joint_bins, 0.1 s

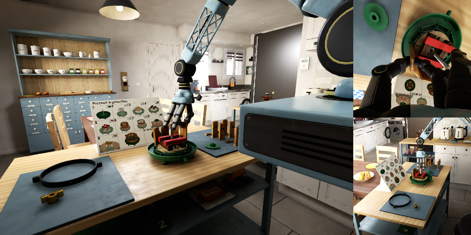R joints 23 43 19 103 -16 38 -96, 715 -84 149, -1 6 -100, -17 98 6, 3, tips 0 -15 175, 30 103 173, 0 11 177, -30 105 172. Torso joints 609. Camera 8 475 360, 79 -58 -19, -59 -81 -2

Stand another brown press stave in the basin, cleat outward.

128 128 128 128 128 128 128 0 128 128 128 128 128 128 128 128 128 128 128 128 128
